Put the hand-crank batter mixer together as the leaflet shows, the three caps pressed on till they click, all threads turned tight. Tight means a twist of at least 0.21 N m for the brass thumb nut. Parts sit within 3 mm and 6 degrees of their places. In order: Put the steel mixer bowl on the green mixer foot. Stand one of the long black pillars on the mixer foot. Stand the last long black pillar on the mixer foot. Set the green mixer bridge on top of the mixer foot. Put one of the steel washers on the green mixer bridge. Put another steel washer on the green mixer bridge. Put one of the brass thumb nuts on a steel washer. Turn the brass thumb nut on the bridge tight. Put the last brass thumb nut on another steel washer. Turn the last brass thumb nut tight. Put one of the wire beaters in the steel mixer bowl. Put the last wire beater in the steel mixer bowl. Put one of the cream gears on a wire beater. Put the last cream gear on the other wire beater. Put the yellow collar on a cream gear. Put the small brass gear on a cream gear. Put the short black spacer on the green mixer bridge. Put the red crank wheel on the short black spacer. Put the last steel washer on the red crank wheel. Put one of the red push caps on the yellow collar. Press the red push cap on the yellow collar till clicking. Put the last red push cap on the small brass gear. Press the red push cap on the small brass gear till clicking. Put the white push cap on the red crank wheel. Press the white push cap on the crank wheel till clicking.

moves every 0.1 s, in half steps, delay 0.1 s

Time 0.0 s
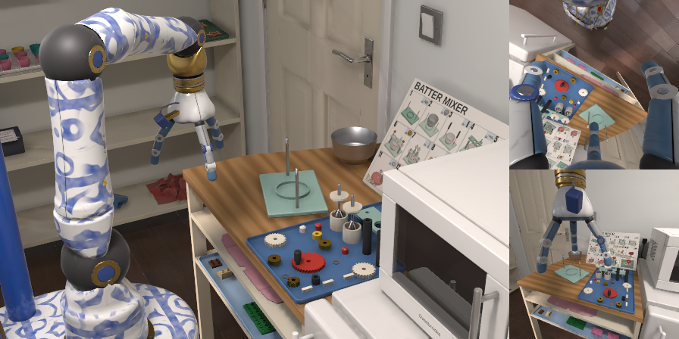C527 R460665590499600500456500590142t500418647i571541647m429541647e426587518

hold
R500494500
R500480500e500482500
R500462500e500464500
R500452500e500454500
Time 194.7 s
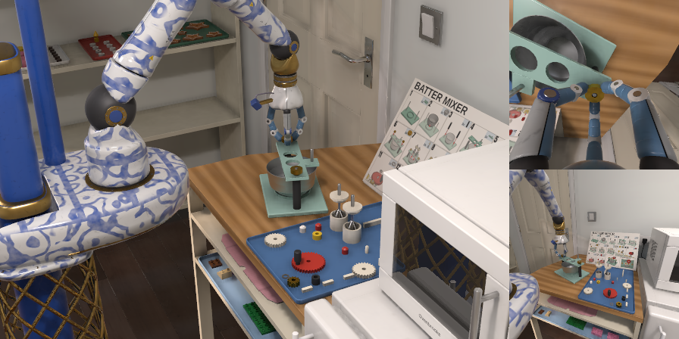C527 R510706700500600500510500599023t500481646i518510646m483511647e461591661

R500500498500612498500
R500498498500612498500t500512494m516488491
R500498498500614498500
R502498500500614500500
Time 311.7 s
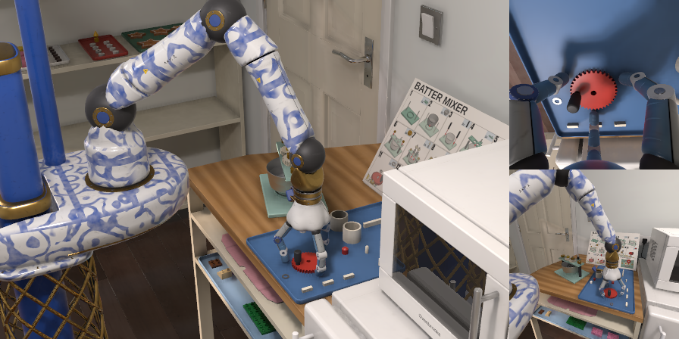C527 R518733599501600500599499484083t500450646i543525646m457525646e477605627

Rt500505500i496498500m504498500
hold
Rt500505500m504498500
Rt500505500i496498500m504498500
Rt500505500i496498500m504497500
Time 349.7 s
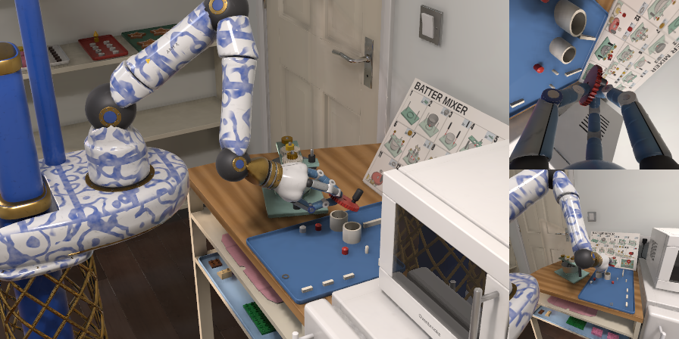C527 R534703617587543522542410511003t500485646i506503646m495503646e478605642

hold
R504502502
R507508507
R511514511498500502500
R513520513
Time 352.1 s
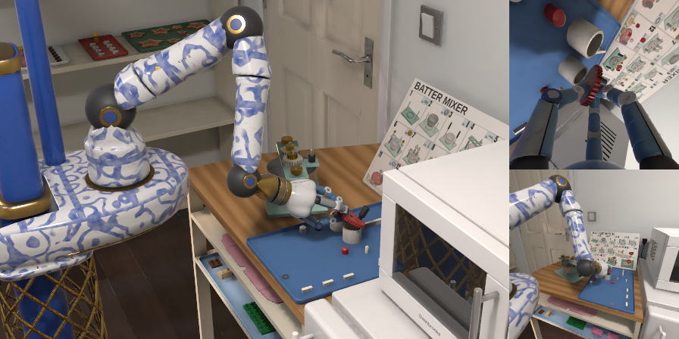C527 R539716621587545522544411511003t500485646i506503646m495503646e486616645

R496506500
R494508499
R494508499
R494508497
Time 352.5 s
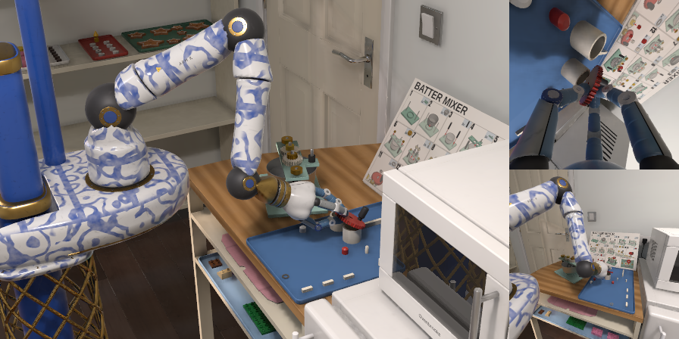C527 R538718621587545522544411511002t500484646i506503645m495503646e486617645

R494508497
R496510500
R496510500
R496510500500500502500
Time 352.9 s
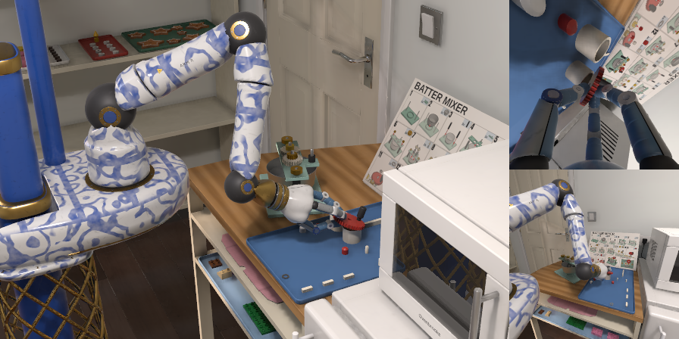C527 R537720621587545522543411511003t500484647i506503645m495503646e487619644

hold
hold
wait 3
Rt500509496i490494494m510494494
Rt500499500i499500500m501500500
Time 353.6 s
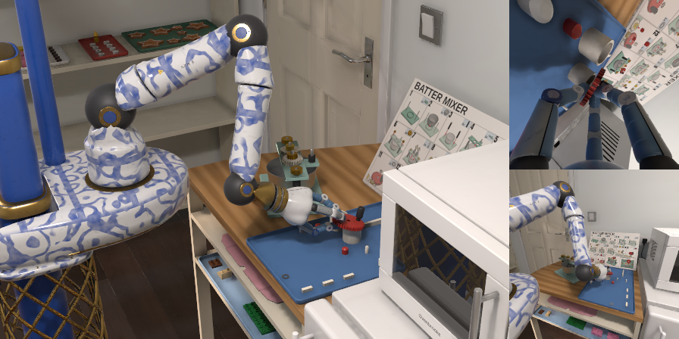C527 R537721621587545522544411511003t500484647i506503645m496504646e488620644

Ri501501500m499501500
Rt500499500i501501500m499501500
Rt500499499i501501499m499501499
Rt500498499i502501499m498501499
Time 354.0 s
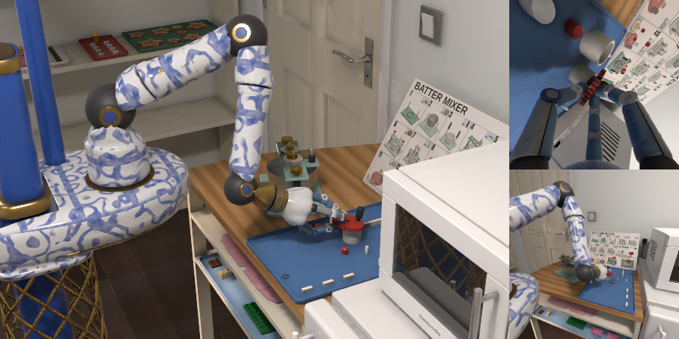C527 R537721621586545522544411511007t500482648i508505646m494505647e488620644

Rt500495499i507504500m492505500
Ri507504501m491505501
Rt500498500i506504501
hold
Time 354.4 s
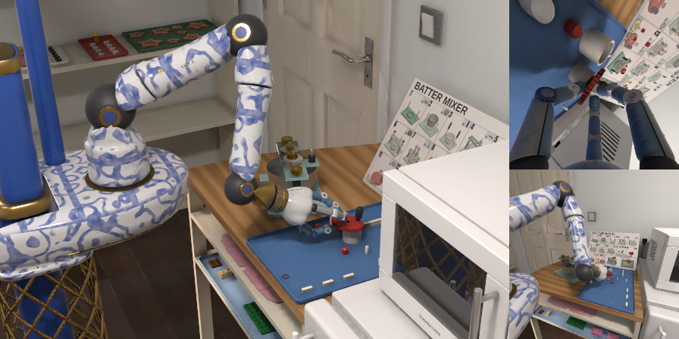C527 R537721621586546522544411511019t500477647i513508646m488508646e488620644

Rt500496500i506503500m494503500
R502500500
hold
hold
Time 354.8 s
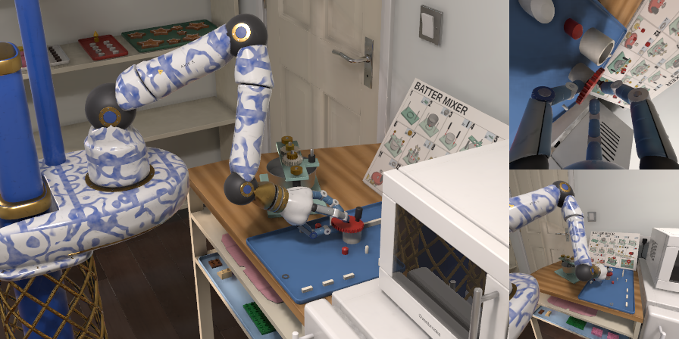C527 R537721621586546522544411511030t500473647i518511646m482511647e488620644

Rt500495500i506503501m495503500
Rt500495500m495502500
R502500500
Ri502501500
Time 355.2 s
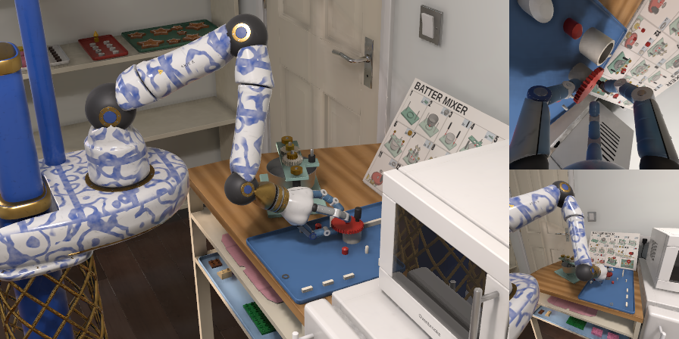C527 R537721621586546522544411511041t500469647i523513647m477514647e488620644

Rt500495500i505503500m495503500
Rt500495500
hold
Rt500499500
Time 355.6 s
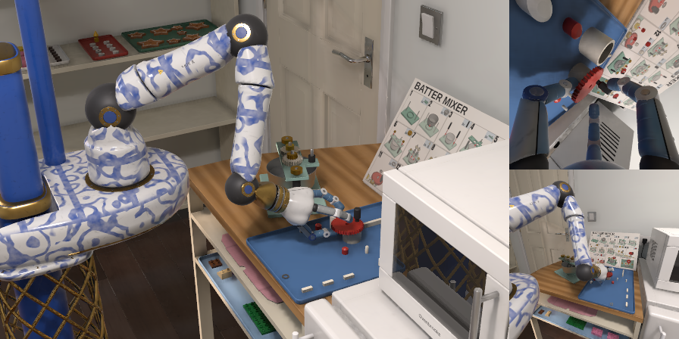C527 R537721621586546522544411511051t500464647i528516647m472516647e488620644

Rt500502500
Rt500503500
Rt500503500
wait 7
R500500500
R500502500
R498504500
R496504500
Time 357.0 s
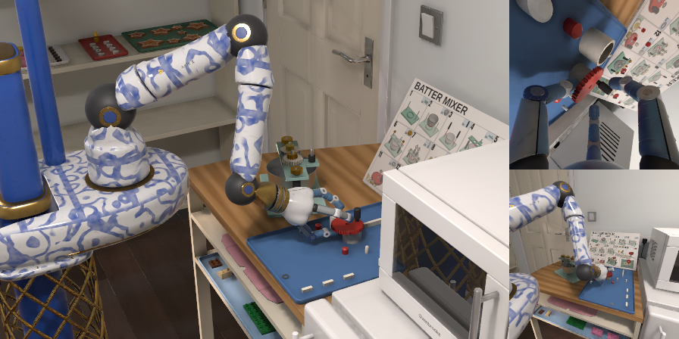C527 R537721621586546522544411511052t500466647i530517647m471517647e488621644

R488504497
R478502494
R463498490
R453496487500498500500
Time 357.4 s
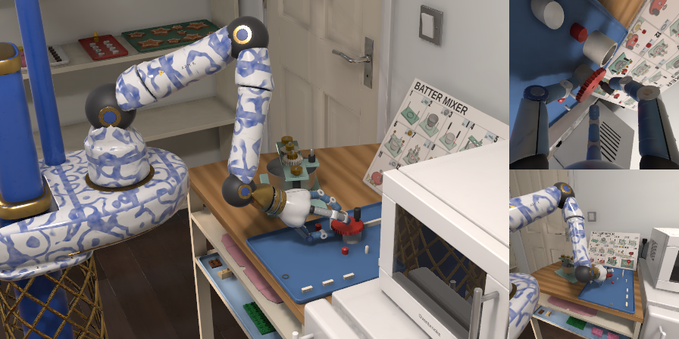C527 R535722620586546522544411511052t500466647i530517647m471517647e488621644

R459488490495492506500
R473482493489486513500
R486476497484480517500
R494476497482476518500
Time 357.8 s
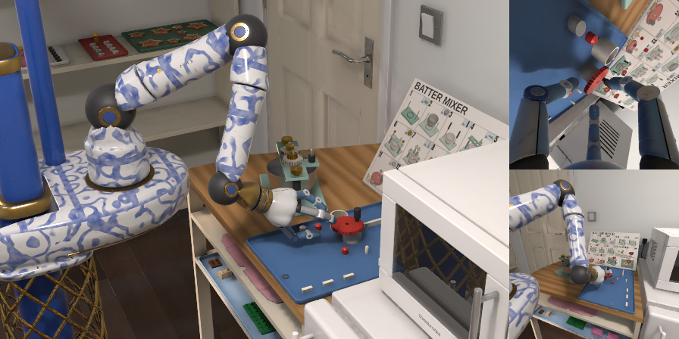C527 R527720618583550524547413517052t500466647i530517647m471517647e487619643

R500476498480476520500
R500476496478476520500t500498500i502501500m498501500
R500474498480476520500t500492500i507504500m493504500e468456523
R502474498480476520500t500487500i511507500m488507500
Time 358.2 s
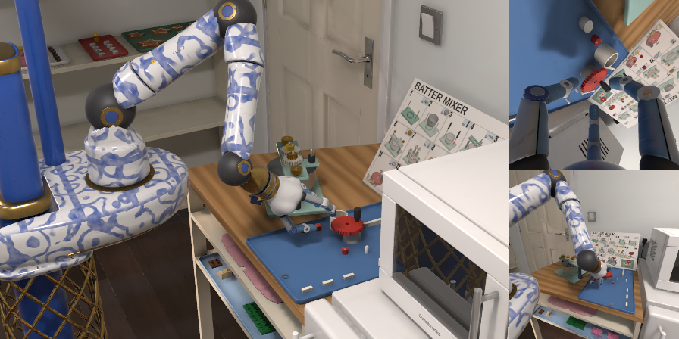C527 R526715618571564529553424537052t500466647i530517647m471517647e482610648

R504476498480476520500t500487500i512507500m488507500
R508478501480476520500
R514482503480478520500
R520488504478478520500
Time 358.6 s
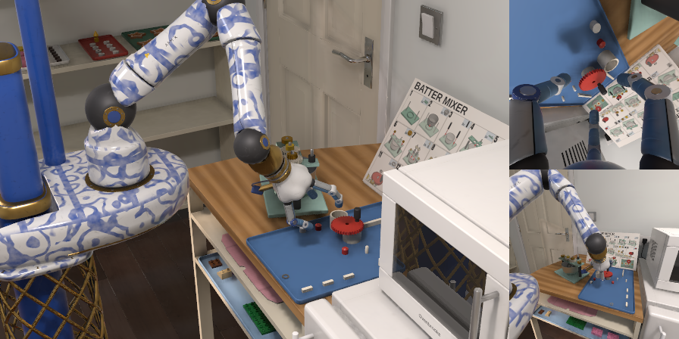C527 R526711618556577530555438556080t500452647i542524647m458524647e476603653

R524494504478476520500
R524498506480476520500
R524500506480478520500
R524502506478478520500
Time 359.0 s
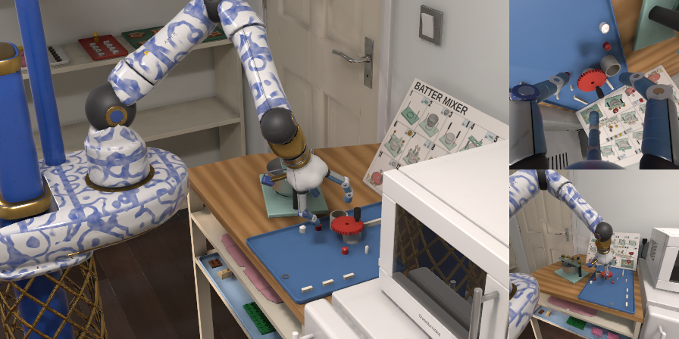C527 R530710619539588526552456573083t500451647i543525647m457525647e475604659

R524502506480476520500
R523502508480476520500
R524502506480478518500
R525502508480476518500
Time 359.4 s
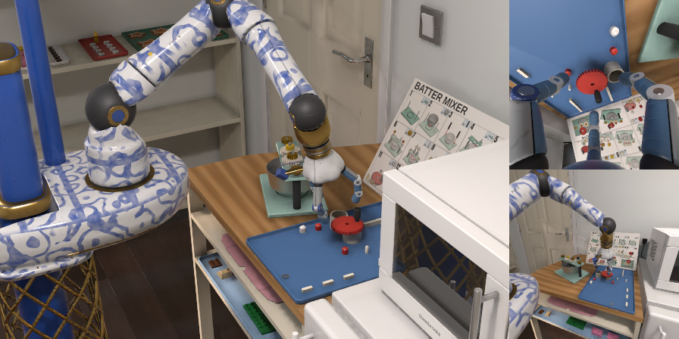C527 R534711620521596517543475587083t500450647i543525647m457525647e477609665

R523504508480476520500
R523504508480478520500
R522502506483482514500e514540521
R518502506487486511500
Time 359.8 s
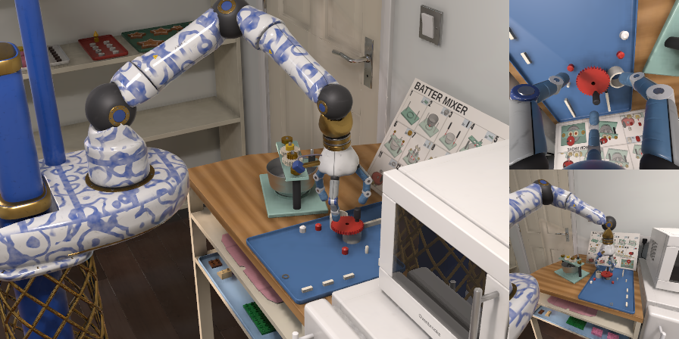C527 R538711622505600506530493595083t500451647i543525647m457525647e480617669

R514502505493492507500
R514502503
hold
hold
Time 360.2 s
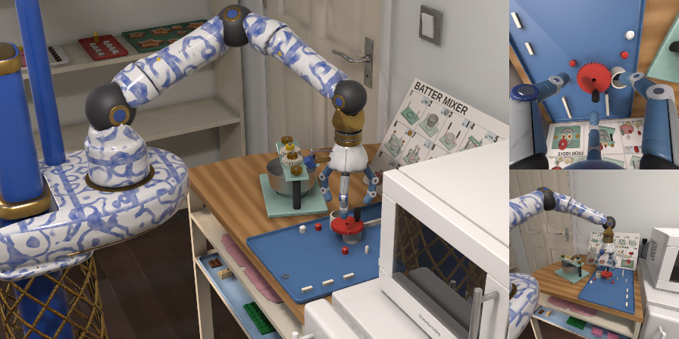C527 R541712622499600500523501597083t500451647i543525647m457525647e482622671

hold
hold
hold
R500508500
R500518500
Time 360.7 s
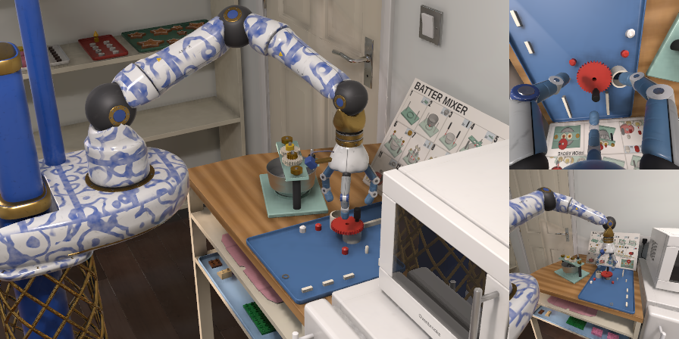C527 R542712623500600500523500597083t500451647i543525647m457525647e482622671

R500528500
R500532502
R500532502
R498530500
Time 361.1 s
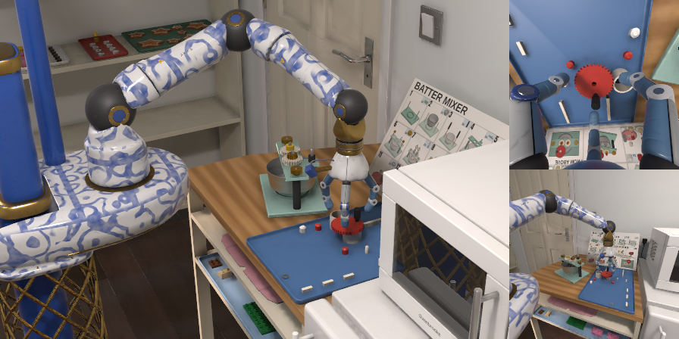C527 R542718623499600500524500597083t500451647i543525647m457525647e483625670

R498528500
R500522500
R500516500e504512502
R500510500e502510504
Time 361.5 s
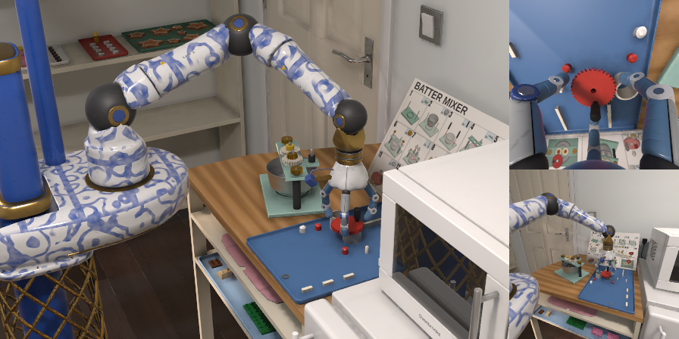C527 R542723623499600500524500597083t500451647i543525647m457525647e485627670

R500506500
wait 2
Rt500503500i498499500m502499500
Rt500505500i496498500m504497500
Rt500505500
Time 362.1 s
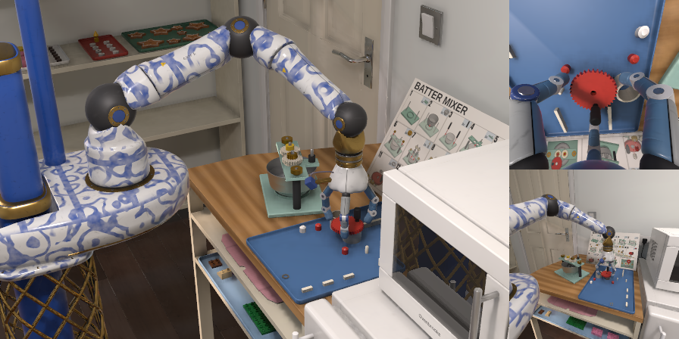C527 R542725623500600500524500597083t500451647i543525647m457525647e485629670

Rt500505500i496498500m504498500
Rt500505500i496497500m505498500
Rt500505500i495497500m505498500
Rt500505500i495497500m505497500
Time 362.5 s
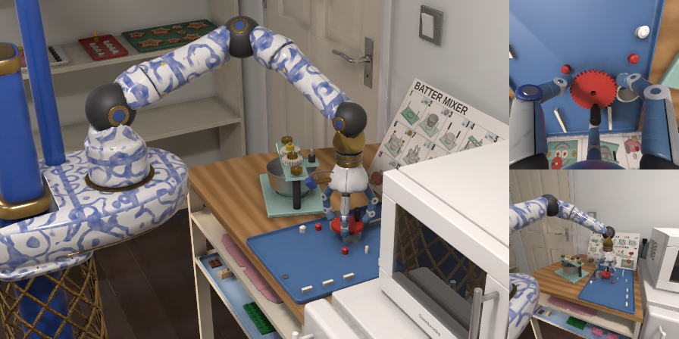C527 R542725623500600500524500597071t500457647i539522647m462522647e485629670

Rt500506500i495497500m505497500
Rt500502499i497499499m502498499
Rt500506498i492495498m508495498
Rt500511497i486492496m513492496
Rt500513497i485491496m515491496
Rt500512497
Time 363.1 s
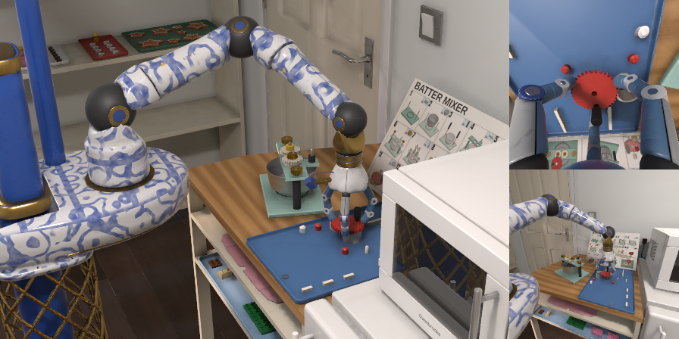C527 R542725623500600500524500597064t500461646i535520647m465520647e485629670

hold
hold
R498486502500502500500
R497474506500508500500
R492464519500522498500
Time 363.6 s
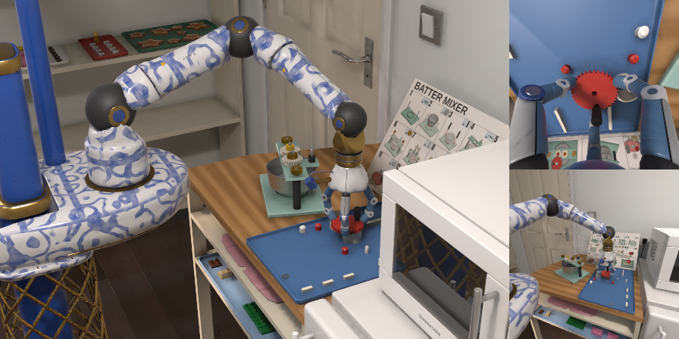C527 R542724623500600500524500597063t500461646i535520647m466520646e485628671

R487460535500538498500
R481458548500554500500e470484545
R479460554500564500500e467488551
R479462554500570500500e465490551
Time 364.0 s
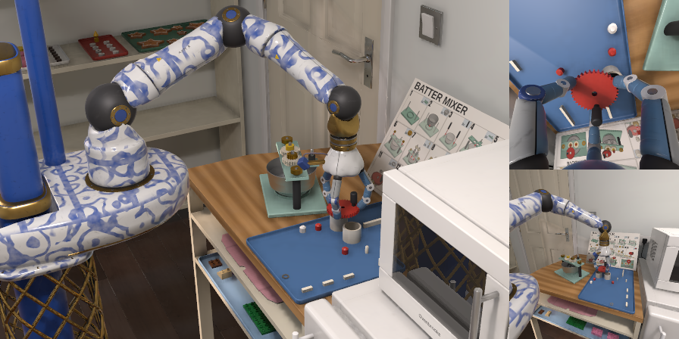C527 R539716629500600500548500588063t500461646i535520647m466520646e480623677

R481462552500572500500e466492545
R481464550500574500500e466494543
R481466548500574500500e466496541
R481466548500574498500e466496539
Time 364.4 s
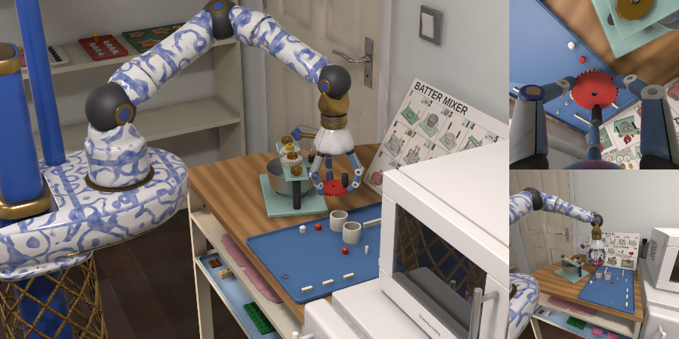C527 R535708640500600500585500553063t500461646i535520647m466520646e472621687

R481466548500574498500e464498537
R481464550500574500500e462498537
R479464552502574500500e465500535
R479464552502568500500e463500535
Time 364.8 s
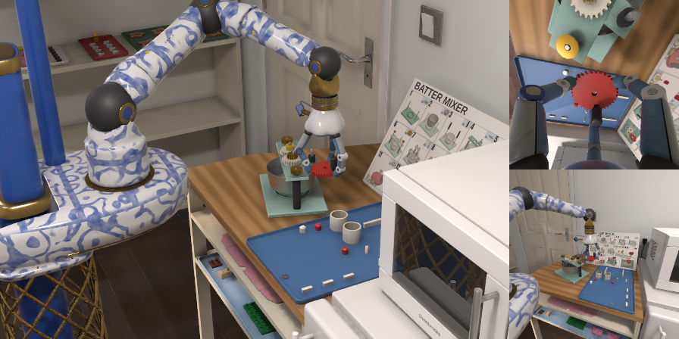C527 R531701650500600499600500502063t500461646i535520647m466520646e464621695

R479464552500562500500e463500531
R481468548500550500500e465500525
R484474541500538500500
R489488527500522500500
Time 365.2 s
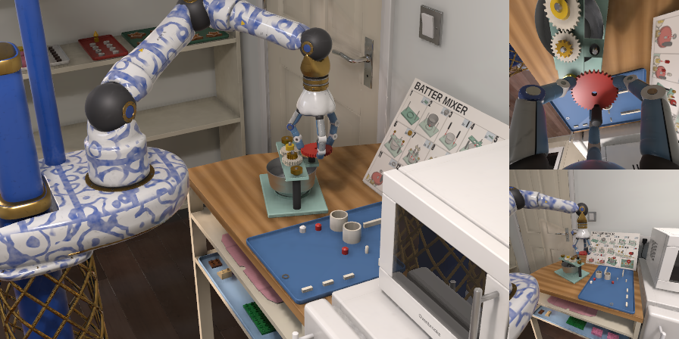C527 R526694661500600500591500459063t500461646i535520647m466520646e456621702

R495502514500512500500
hold
hold
hold
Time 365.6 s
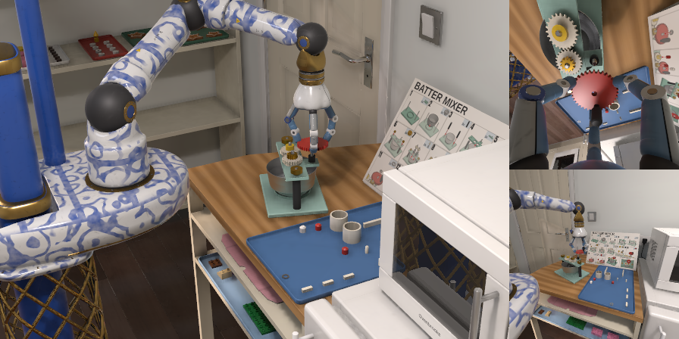C527 R525693665500600499586500448063t500461646i535520647m466520646e453621704

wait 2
R501504508502500500500
R500508516
R500512522504500502500
R502514526504502502500
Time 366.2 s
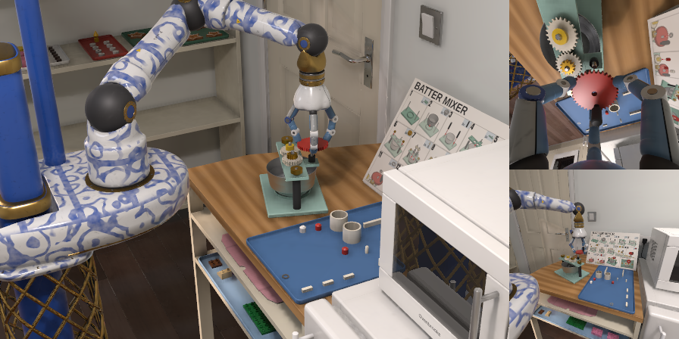C527 R525694667500600500586500449063t500461646i535520647m466520646e453621704

R502514526504502502500
R502512524
R500510520502500502500
R501510514
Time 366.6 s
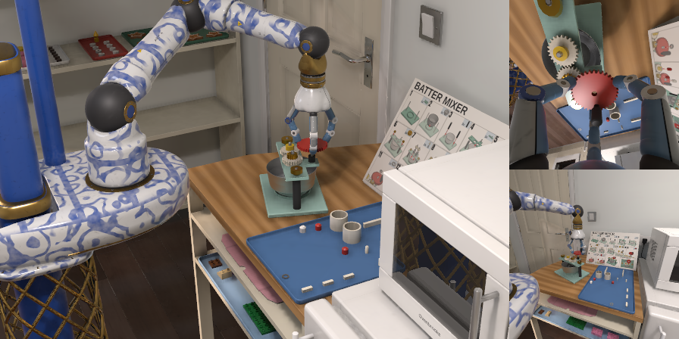C527 R525697672498600502585503448063t500461646i535520647m466520646e453623705

R501508508
R500506504e502510504
R500504502
R500504500
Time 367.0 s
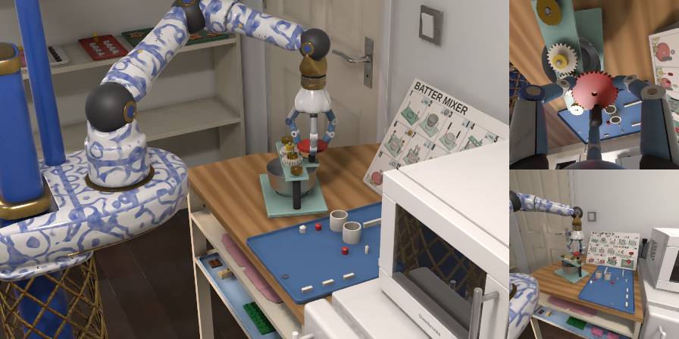C527 R525698674497600503585504448063t500461646i535520647m466520646e453624705

R500506500
R500506500
R500506500
R500506500
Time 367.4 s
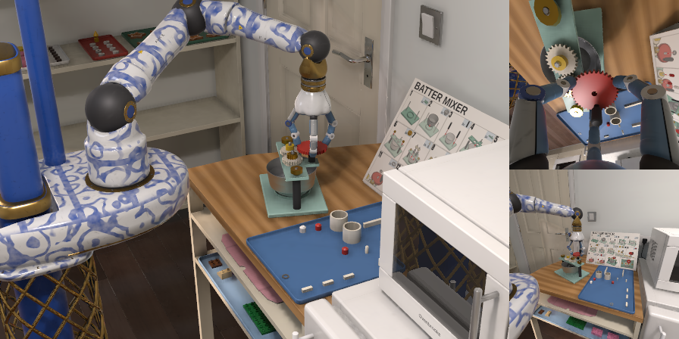C527 R525700674497600503585504448063t500461646i535520647m466520646e453625706

hold
hold
hold
R500504500
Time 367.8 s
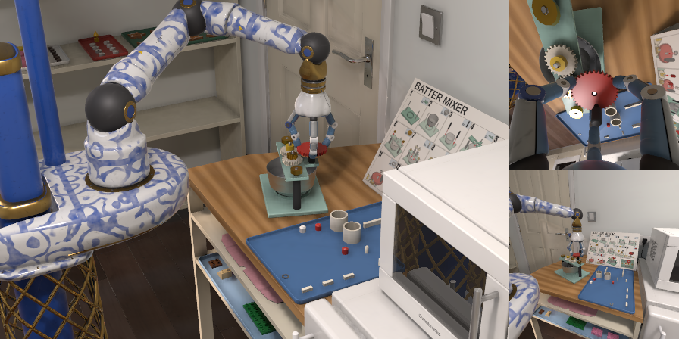C527 R525701674497600503585504448063t500461646i534520647m465520646e454625706

R500508500
R500512500
R500514500
R500514500
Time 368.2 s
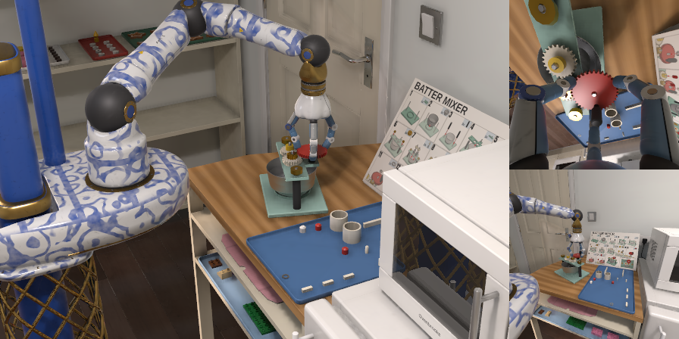C527 R525702674497600503585504448063t500461646i534520647m465520646e454626706

R500510500
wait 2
Rt500508498i489494497m511494497
Rt500503499i496498499m504498499
Rt500499500i501500500m499500500
Rt500499500i501501500m499501500
Rt500498500i502501500m499501500
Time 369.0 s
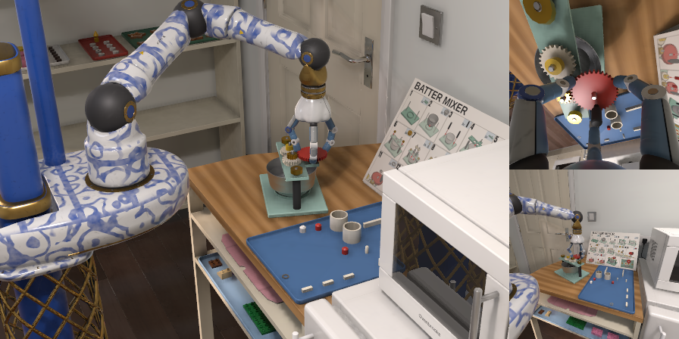C527 R525704674497600503585504448066t500460646i536521647m464521646e454626706

Rt500498500i502501500m498501500
Rt500494500i505503500m495503500
Rt500492500i506503500m493503500
Ri505503500m495502500
hold
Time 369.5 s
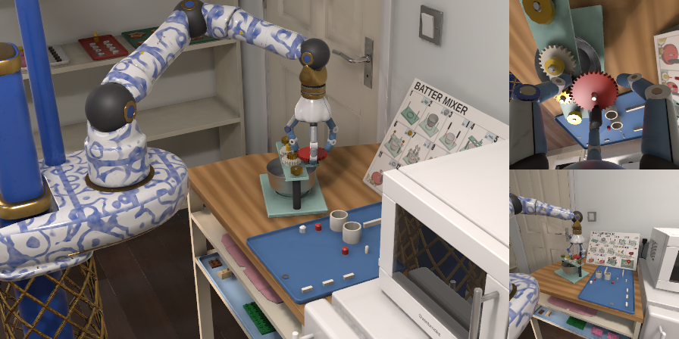C527 R525704674497600503585504448079t500453646i541523647m459524646e454626706

hold
hold
R500484500
R500468500
R500450500e494482495
